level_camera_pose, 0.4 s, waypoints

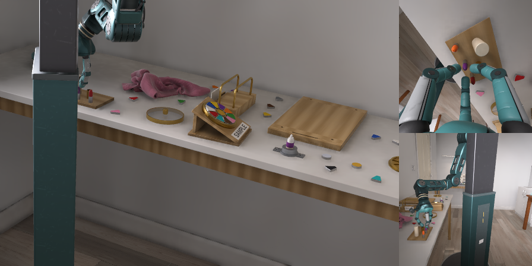R -326 691 2033, 0 100 0, 99 0 15, 22, tips 0 -19 153, 16 10 153, -16 9 152. Base. Camera 761, 3 38 92, 100 -9 0
R418673758500600500599500515022t500500500i500500500m500500500 B500500500

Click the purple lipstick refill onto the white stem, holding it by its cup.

R418683758500600500599500515022i501500500
